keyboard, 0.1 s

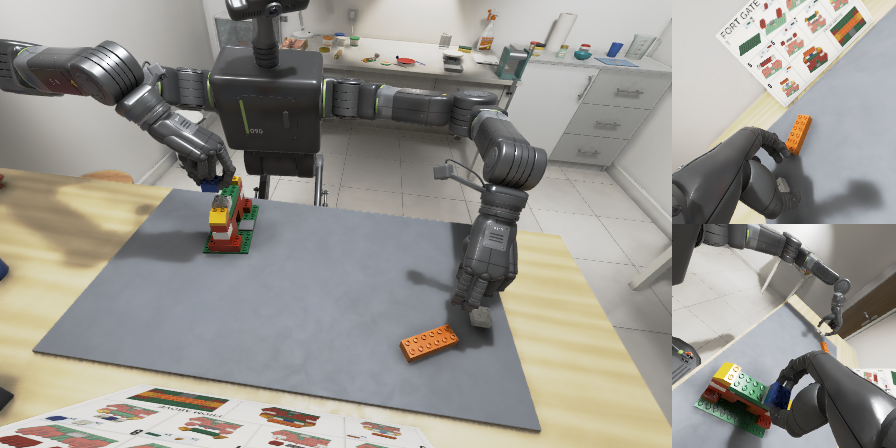R -227 364 511, 0 100 0, 100 0 -3, 27, tips 15 26 124, 24 68 125, 6 68 125, -10 43 56, -22 42 51. L 246 447 334, -1 100 1, 30 -1 95, 44, tips 15 -17 124, 24 -76 125, 6 -77 125, -10 -41 66, -21 -39 59. Base. Camera 525, 4 68 74, 100 -5 0

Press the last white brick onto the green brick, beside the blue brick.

R> d4 f3 w6 q1 x15 L> d13 f6 s5 q2
